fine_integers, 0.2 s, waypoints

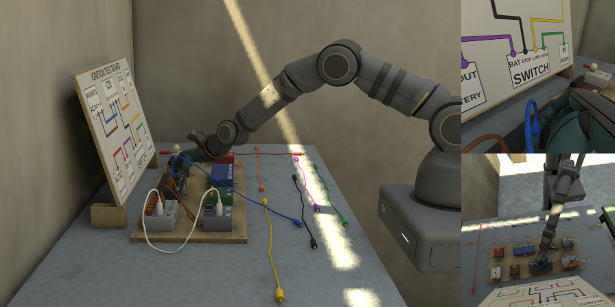R 666 -257 60, 61 21 -77, 34 -94 1, 3, tips 15 28 91, 15 49 92, 6 37 53. Base. Camera 500 1037 470, 1 -97 -26, -100 -1 1
66598,-25723,6029,-28121,-4914,-10287,272,1529,2767,9059,1526,4856,9162,551,3741,5311,0,0,0

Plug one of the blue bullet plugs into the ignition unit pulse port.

66620,-25783,5961,-28130,-5067,-10304,0,1533,3016,8909,1586,4605,9010,553,3748,5309,4,14,0
